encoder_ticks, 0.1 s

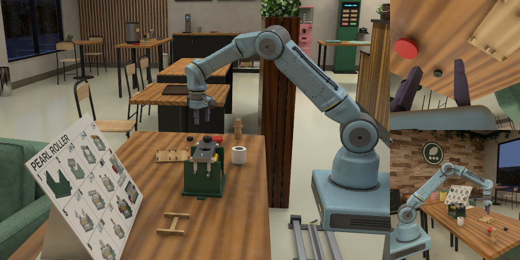R joints 9 41 -17 79 -8 73 -15, 619 -193 128, 0 0 -100, 55 83 -1, 52. Torso joints 496. Base. Camera 399 1388 547, 14 -95 -27, -99 -14 0
2149,2514,1851,2948,1959,2878,1878,52,496,0,0,2048

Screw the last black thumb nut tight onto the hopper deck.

2220,2550,1918,2890,1909,2890,1650,52,496,0,0,2048
